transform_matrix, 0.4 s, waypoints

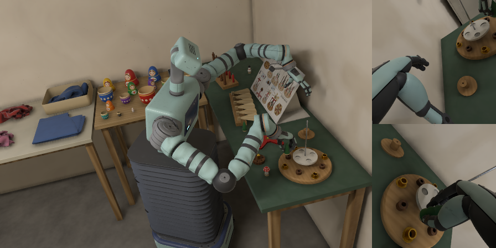R 559 -20 909, 6 0 -100, 89 46 6, 13, tips 13 26 104, 17 51 106, 3 52 105. L 570 278 1023, 0 0 -100, -85 52 0, 81, tips 13 26 94, 18 -104 94, 3 -104 96. Base. Camera 674 -1178 1897, -37 74 -57, 93 34 -16
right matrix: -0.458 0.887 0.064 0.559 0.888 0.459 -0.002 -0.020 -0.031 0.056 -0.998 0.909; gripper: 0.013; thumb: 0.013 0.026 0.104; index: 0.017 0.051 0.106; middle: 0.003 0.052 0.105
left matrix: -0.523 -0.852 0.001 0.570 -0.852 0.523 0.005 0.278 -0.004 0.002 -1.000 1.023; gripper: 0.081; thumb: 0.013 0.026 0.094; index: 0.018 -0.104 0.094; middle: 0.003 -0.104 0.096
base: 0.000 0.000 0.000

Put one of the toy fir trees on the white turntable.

right matrix: -0.497 0.866 0.066 0.607 0.868 0.497 0.008 0.029 -0.026 0.061 -0.998 0.907; gripper: 0.000; thumb: 0.014 0.036 0.101; index: 0.017 0.044 0.103; middle: 0.003 0.049 0.103
left matrix: -0.523 -0.852 0.001 0.570 -0.852 0.523 0.004 0.279 -0.004 0.001 -1.000 1.023; middle: 0.004 -0.104 0.095
